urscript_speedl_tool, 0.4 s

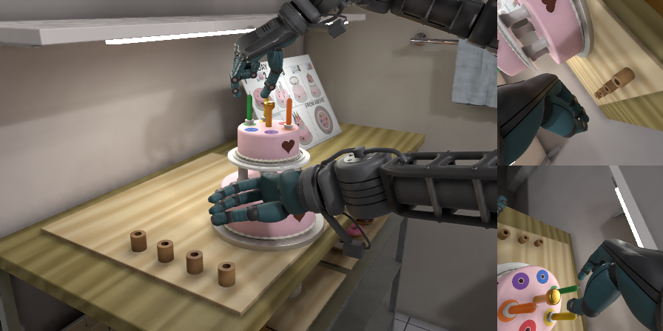R 5 152 823, -15 93 34, -96 -5 -29, 23, tips 15 20 124, 15 73 126, 6 44 68, -10 41 61. L -41 294 584, -96 23 -14, 8 -25 -97, 0, tips 14 -42 124, 21 -52 126, 4 -51 125, -13 -51 122. Base. Camera 1288, 0 34 94, 100 0 0

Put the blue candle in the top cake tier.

speedl(in_tool([-0.091, -0.130, 0.007, 0.09, 0.04, 0.12]), a=5) # right
rq_move(198) # right
set_thumb([-0.001, 0.002, 0.000]) # right
set_index([0.000, -0.003, 0.000]) # right
set_middle([0.000, -0.002, 0.007]) # right
set_ring([0.000, -0.001, 0.005]) # right
speedl(in_tool([0.000, 0.000, 0.000, 0.00, 0.00, 0.00]), a=5) # left
rq_move(255) # left
set_thumb([0.000, 0.000, 0.000]) # left
set_index([0.000, 0.000, 0.000]) # left
set_middle([0.000, 0.000, 0.000]) # left
set_ring([0.000, 0.000, 0.000]) # left
set_base([0.000, 0.000, 0.000])
